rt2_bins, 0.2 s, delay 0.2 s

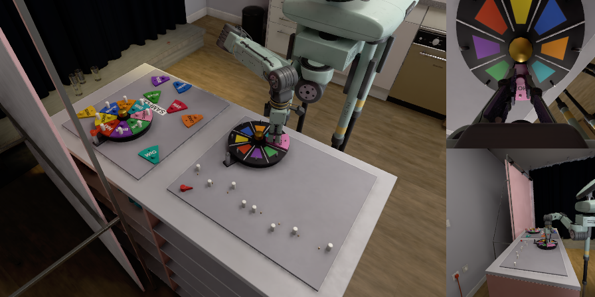R 486 -3 78, 0 0 -100, -88 -48 0, 15. Base. Camera 1235 345 855, -54 -43 -72, -61 79 -1

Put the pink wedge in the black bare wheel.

0 128 128 128 128 128 128 255 128 128 128
